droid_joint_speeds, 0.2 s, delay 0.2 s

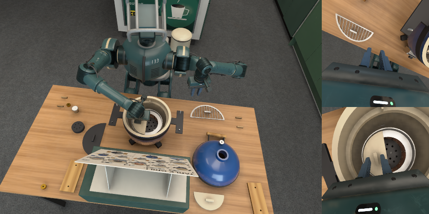R joints 114 6 -108 75 -44 92 62, 410 17 928, -36 0 -93, -1 100 0, 28. L joints 119 80 -77 133 -56 114 -104, 257 303 1001, 1 0 -100, 25 -97 1, 24. Torso joints 257. Base. Camera 961 133 1879, -56 -1 -83, -10 99 5

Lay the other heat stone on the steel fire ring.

[0.22, 0.28, 0.22, 0.39, -0.17, 0.32, -0.70, 0.74, 0.00, 0.00, 0.00, 0.00, 0.00, 0.00, 0.00, 0.78, 0.000, 0.000, 0.000, 0.00]
